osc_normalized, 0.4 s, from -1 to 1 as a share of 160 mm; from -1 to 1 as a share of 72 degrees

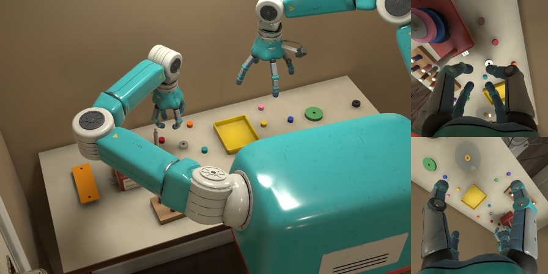R 419 12 305, 0 0 -100, 0 100 0, 126, tips 0 -73 123, 72 0 123, 0 72 123, -72 0 123. L 494 262 141, 0 -1 -100, 93 37 0, 35, tips 0 24 123, 24 0 123, 0 -24 123, -24 0 123. Base. Camera -634 479 1230, 68 -19 -71, -28 -96 0

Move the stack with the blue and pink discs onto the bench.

[0.000, 0.000, 0.000, 0.000, 0.000, 0.000, -1.00, 0.000, 0.000, 0.000, 0.000, 0.000, 0.000, 0.000, 0.000, 0.000, 0.000, 0.000, 0.000, -0.186, 0.399, 0.390, -0.002, -0.004, -0.446, 0.12, 0.000, 0.084, 0.000, 0.080, 0.000, 0.000, 0.000, -0.087, 0.000, -0.081, 0.000, 0.000, 0.000, 0.000, 0.000]
